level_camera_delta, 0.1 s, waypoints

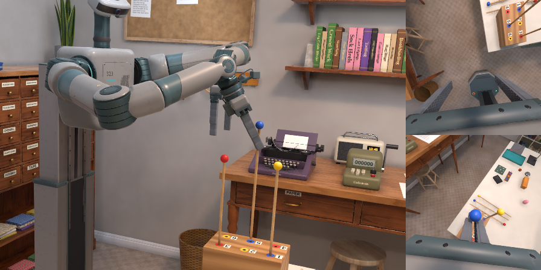R 185 285 1392, 50 87 3, 7 0 -100, 7. L 81 302 1726, 0 100 0, -41 0 -91, 128. Camera 705, 1 19 98, 100 -5 0

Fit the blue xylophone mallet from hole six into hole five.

R500510500500500499493 L500500500500500500500
